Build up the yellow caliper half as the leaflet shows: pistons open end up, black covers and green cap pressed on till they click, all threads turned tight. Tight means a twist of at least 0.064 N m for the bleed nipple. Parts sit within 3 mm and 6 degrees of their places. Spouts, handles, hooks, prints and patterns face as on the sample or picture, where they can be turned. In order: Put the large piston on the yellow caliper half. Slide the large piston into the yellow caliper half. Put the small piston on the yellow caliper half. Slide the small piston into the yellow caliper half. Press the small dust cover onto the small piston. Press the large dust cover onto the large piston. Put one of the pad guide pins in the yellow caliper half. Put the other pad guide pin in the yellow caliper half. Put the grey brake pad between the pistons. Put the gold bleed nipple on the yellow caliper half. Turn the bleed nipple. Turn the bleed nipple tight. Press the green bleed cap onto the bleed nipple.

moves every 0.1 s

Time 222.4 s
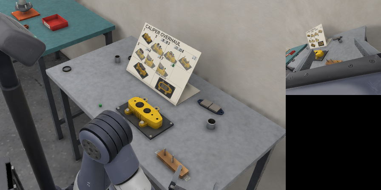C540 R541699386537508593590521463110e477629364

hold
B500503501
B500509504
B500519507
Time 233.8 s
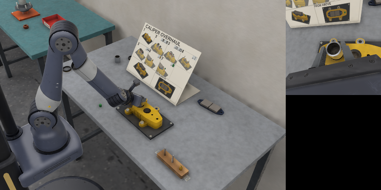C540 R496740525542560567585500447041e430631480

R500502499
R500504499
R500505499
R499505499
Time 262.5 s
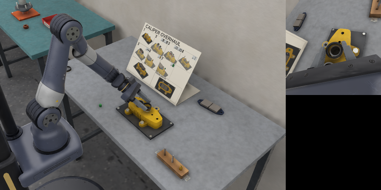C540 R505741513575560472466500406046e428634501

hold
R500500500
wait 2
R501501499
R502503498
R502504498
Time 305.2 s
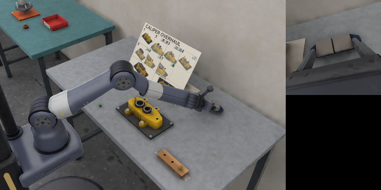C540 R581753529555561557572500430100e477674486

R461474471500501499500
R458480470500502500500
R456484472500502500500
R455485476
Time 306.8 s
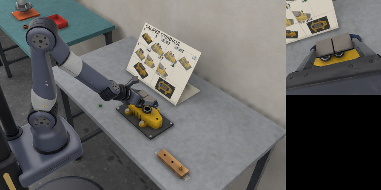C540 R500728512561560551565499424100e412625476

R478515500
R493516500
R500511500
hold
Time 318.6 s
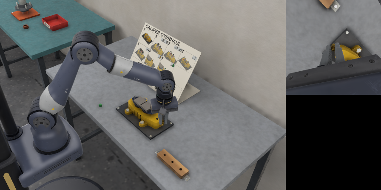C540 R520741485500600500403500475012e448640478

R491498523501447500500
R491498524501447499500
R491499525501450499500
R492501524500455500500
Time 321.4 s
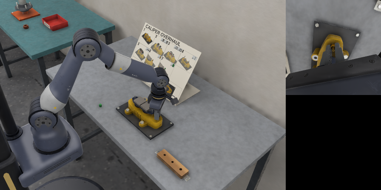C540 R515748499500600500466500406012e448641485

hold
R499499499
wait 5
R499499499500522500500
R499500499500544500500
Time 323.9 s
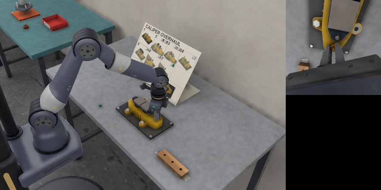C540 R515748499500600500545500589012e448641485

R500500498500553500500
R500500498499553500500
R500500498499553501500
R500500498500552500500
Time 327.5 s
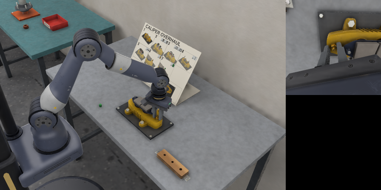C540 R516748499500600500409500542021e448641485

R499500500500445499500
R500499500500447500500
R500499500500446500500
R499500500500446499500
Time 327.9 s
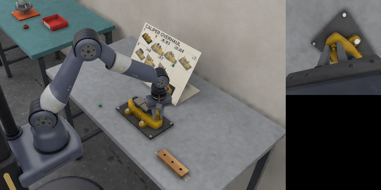C540 R516748499500600500406500465021e448641485

R499500500500446499500
R499499499500450500500
R500499499500467500500
hold
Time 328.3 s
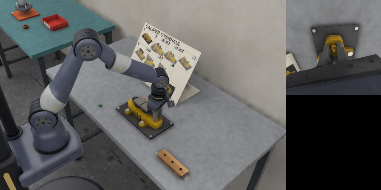C540 R516748499500600500442500419021e448641485

hold
R499500500500500500479
hold
hold
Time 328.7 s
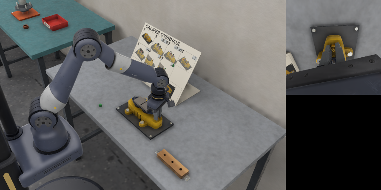C540 R515748499500600500442499419013e448641485

R500499500
hold
hold
R500499500500523500500
R500499500500545500500
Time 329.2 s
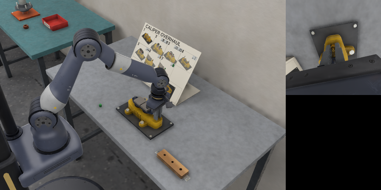C540 R515748499500600499432499427012e448641485

R500499500500553500500
R500499500500555500500
R500499500500554500500
R500499500500554500500
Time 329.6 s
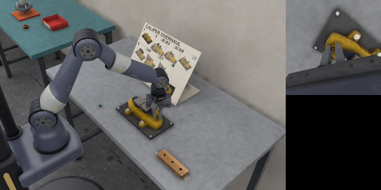C540 R515748499500600500400500507012e448641485

R500499500500555500500
R500499500500555500500
R501499500500555500500
R501499500500554501500
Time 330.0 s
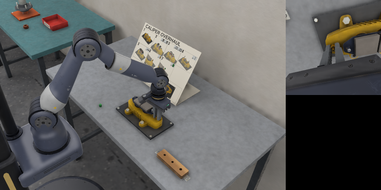C540 R515748499500600500436500577012e448641485

R501499500500555500500
R501499500500555500500
R501499500500555500500
R501499500500554500500
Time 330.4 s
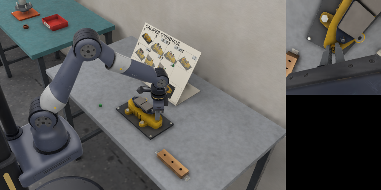C540 R515748499499600500501500600012e448641485

R501499500500555500500
R501499500500555500500
R501499500500554500500
R501499500500555500500
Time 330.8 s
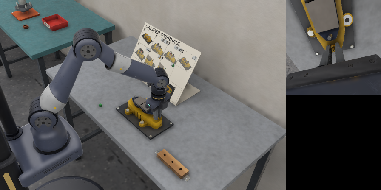C540 R515748499499600500579500561012e448641485

R501499499500554500500
R501499499500555500500
R501499499500554500500
R500499499499555500500
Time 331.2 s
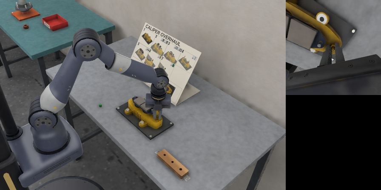C540 R515748499500600500599500485012e448641485

R500499499499554500500
R500498499500555501500
R500498499500554501500
R500499499500550500510
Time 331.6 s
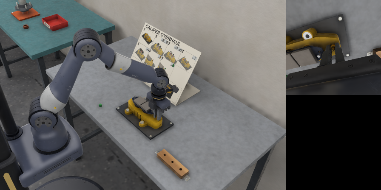C540 R515748499500600500558500418012e448641485

R500499499500532500509
hold
R499499500
hold
hold
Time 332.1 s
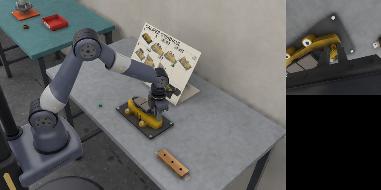C540 R516748499500600500542500409021e448641485

hold
R500500500500478500500
R500500500500456500500
R499500499500447499500
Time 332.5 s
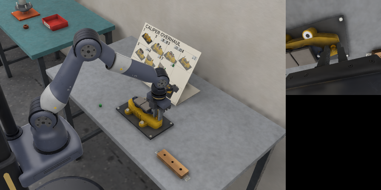C540 R516748499500600500575500434021e448641485

R499499499500446499500
R499499499500445499500
R499500500500446500500
R499500500500446500500
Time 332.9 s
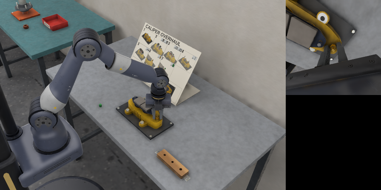C540 R515748499500600500600500509021e448641485

R500499500500446500500
R500499499500447499500
R499500499501446499500
R499500500500447500500
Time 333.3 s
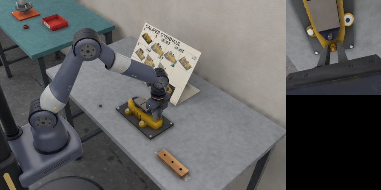C540 R515748499500600500562500578021e448641485

R499499500500445500500
R500499500500446500500
R499500499500446500500
R499500499500447499500
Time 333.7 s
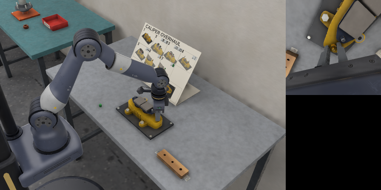C540 R515748499500600500487500599021e448641485

R499500500500445499500
R500499500500446500500
R500499500500445500500
R499500499500446500500
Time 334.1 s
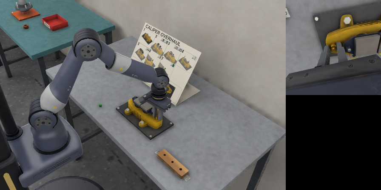C540 R516748499500600500419500559021e448641485

R499500499500446499500
R499500500501447499500
R499499500500446500500
R500499499500445500500
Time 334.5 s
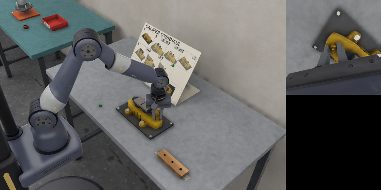C540 R515748499500600500401500483021e448641485

R500499500500446499500
R499500499500446499500
R499500500500449500500
R500500500500469500500
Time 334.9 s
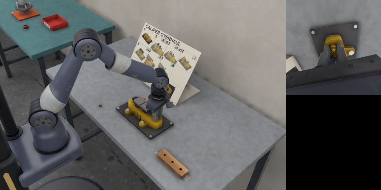C540 R516749499500600500439500421021e448641485

hold
R499499499500498500500
R499499499500500500479
hold
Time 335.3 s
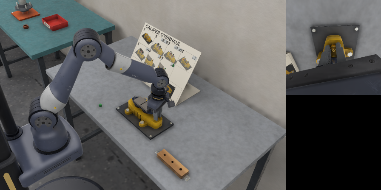C540 R516748499500600500442500418013e448641485

hold
hold
hold
hold
R499499500500522500500
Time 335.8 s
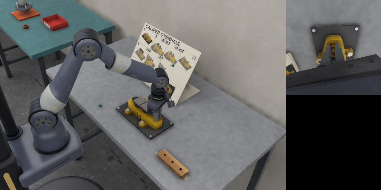C540 R516748499500600500439500420012e448641485

R499499500500544500500
R499499500500554500500
R499499500500555500500
R500499500500554501500
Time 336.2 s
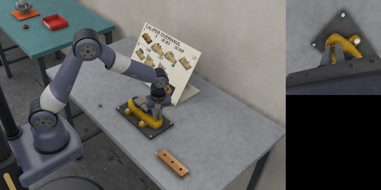C540 R515749499500600500402500478012e448641485

R500499500500553501500
R500499500500554500500
R500499500500554500500
R500499500500554500500
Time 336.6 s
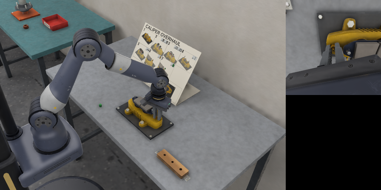C540 R515749499500600500422500562012e448641485

R500499500500554500500
R500499500500554500500
R500499500500554500500
R501499500500554501500
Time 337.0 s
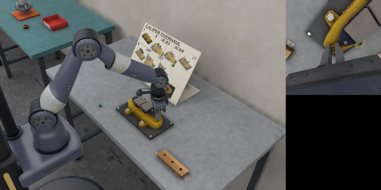C540 R515749499500600500491500600012e448641485

R501499500500555501500
R501499500500554500500
R501499499500553499500
R501499499500554500500
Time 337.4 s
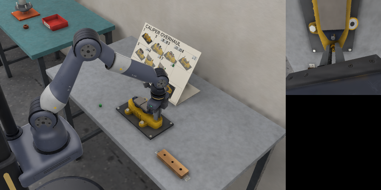C540 R515749499500600500565500576012e448641485

R500499499500554500500
R500499499500554500500
R500499499500555500500
R500499499500555500500
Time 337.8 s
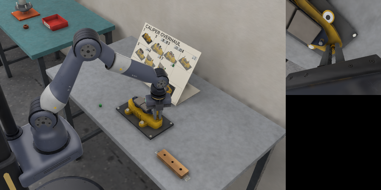C540 R515749499500600500600500505012e448641485

R500499499499554500500
R500499499499554501500
R500499499500553501500
R500499499500554500500
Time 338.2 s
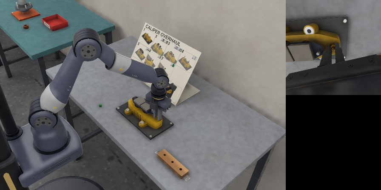C540 R515749499500600500573500432012e448641485

R500499499500551500510
R499499499500532500509
hold
hold
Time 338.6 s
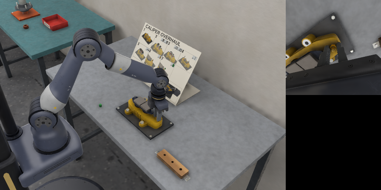C540 R515749499500600500542500409021e448641485

R500500500500500500500
hold
hold
hold
R499499500500478500500
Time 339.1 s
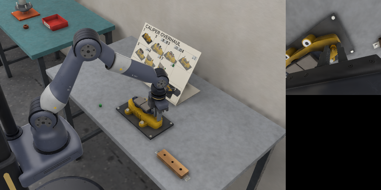C540 R516749499500600500545500411021e448641485

R499499500500455500500
R499499499500446500500
R499500499500447499500
R500500500500446499500
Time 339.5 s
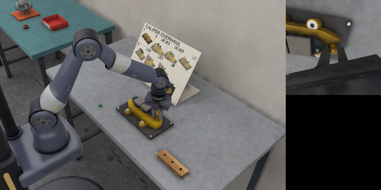C540 R515749499500600500595500469021e448641485

R500499500500445500500
R499499500500446500500
R499500499501446500500
R499499499501445500500
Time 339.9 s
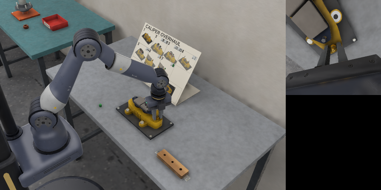C540 R515749499500600500588500548021e448641485

R500499499500446499500
R500499500500447499500
R499500500500446500500
R499500500500445500500
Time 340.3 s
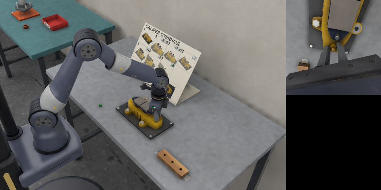C540 R515749499500600500527500596021e448641485

R499499500500446499500
R499499500500446499500
R500499499500446500500
R500500499500447500500
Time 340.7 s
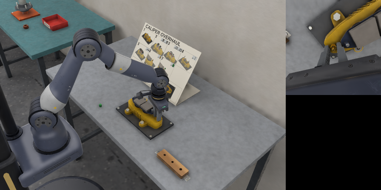C540 R516748499500600500449500586021e448641485

R499500500500446500500
R499500500500446499500
R500499500500446499500
R499499499500446500500
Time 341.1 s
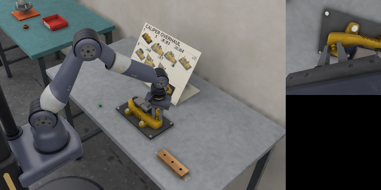C540 R516748499500600500403500523021e448641485

R499499499500446500500
R499500499501445500500
R500499500501446499500
R500499500500446499500
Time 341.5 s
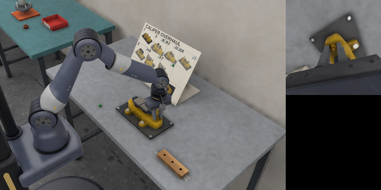C540 R516748499500600500416500446021e448641485

R499499500500449499500
R499500500500468500500
hold
hold
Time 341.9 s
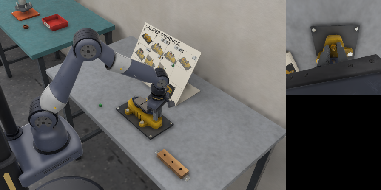C540 R515749499500600500443500418021e448641485

R500499499500500500479
hold
hold
R499500500
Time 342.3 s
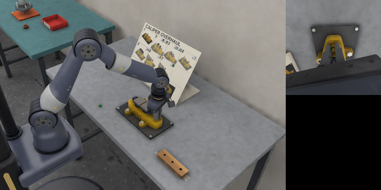C540 R516748499499600500443500418012e448641485

hold
hold
R499500500500523500500
R499500500500545500500
R499500500500554500500
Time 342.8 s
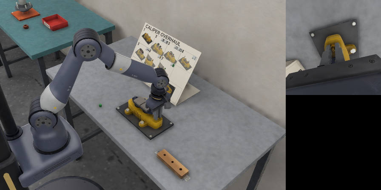C540 R515748499500600500426500433012e448641485

R499500500500554500500
R499500500500553501500
R500500500500554501500
R500500500500555501500
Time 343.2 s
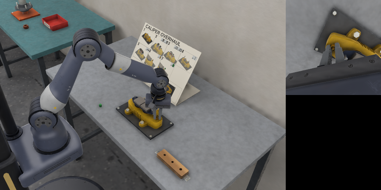C540 R515748499500600500401500517012e448641485

R500500500500554501500
R500500500500553500500
R500500500500554500500
R500500500500554501500
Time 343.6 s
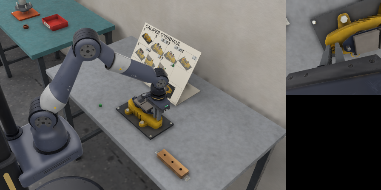C540 R515748499500600500444500583012e448641485

R500500500500554501500
R500500500500554500500
R500500500500554500500
R500500500500554500500
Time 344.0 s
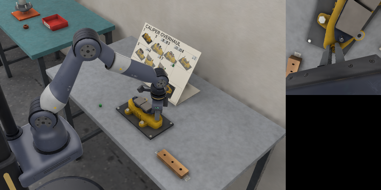C540 R515748499500600500521500598012e448641485

R500500500500554500500
R500500499500555500500
R500500499500555500500
R500500499500554501500
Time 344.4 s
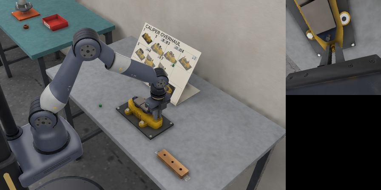C540 R515749499500600500585500552012e448641485

R500500499500554501500
R500500499500554500500
R500500499500554500500
R500500499500555501500
